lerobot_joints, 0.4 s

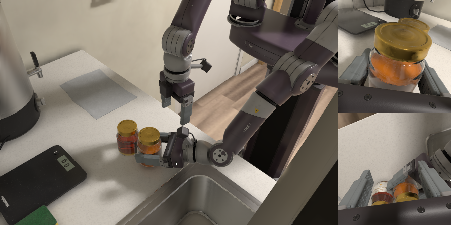R joints -12 46 6 82 0 46 20, 533 -89 135, 0 0 -100, 15 99 0, 79. L joints -13 74 43 23 -63 -54 -145, 642 -104 51, 49 -84 -21, -86 -50 -1, 75. Torso joints 827. Camera 992 323 696, -53 -51 -68, -70 71 2
{"right_j1.pos": -11.9, "right_j2.pos": 46.0, "right_j3.pos": 5.9, "right_j4.pos": 81.7, "right_j5.pos": 0.4, "right_j6.pos": 46.5, "right_j7.pos": 20.0, "right_grip.pos": 84, "left_j1.pos": -12.5, "left_j2.pos": 73.6, "left_j3.pos": 43.4, "left_j4.pos": 22.5, "left_j5.pos": -62.6, "left_j6.pos": -53.9, "left_j7.pos": -144.6, "left_grip.pos": 80, "t1.pos": 827.1}

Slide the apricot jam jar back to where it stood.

{"right_j1.pos": -12.1, "right_j2.pos": 45.4, "right_j3.pos": 5.4, "right_j4.pos": 81.5, "right_j5.pos": -0.1, "right_j6.pos": 48.0, "right_j7.pos": 20.5, "right_grip.pos": 84, "left_j1.pos": -13.5, "left_j2.pos": 53.1, "left_j3.pos": 66.4, "left_j4.pos": 31.9, "left_j5.pos": -51.1, "left_j6.pos": -58.8, "left_j7.pos": -158.3, "left_grip.pos": 70, "t1.pos": 827.3}
